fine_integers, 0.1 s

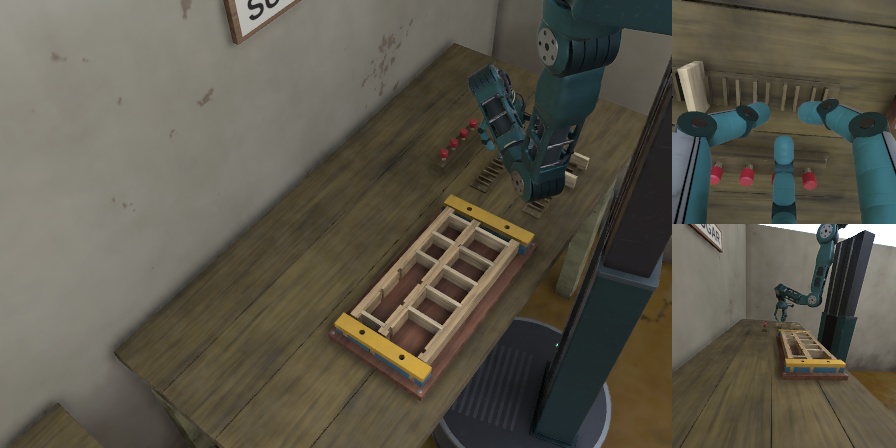R 212 -265 94, -1 2 -100, 64 77 1, 29, tips 0 -23 152, 20 12 152, -20 11 153. Base. Camera 42 968 1260, 30 -57 -77, -92 -39 -7
21154,-26527,9404,-10617,-29446,-231,2912,0,-2264,15228,2009,1160,15213,-1969,1137,15261,0,0,0

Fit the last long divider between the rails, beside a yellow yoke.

17376,-27899,9416,-12862,-28488,-146,2922,0,-2247,15223,2052,1188,15218,-2039,1166,15284,-1,0,-2
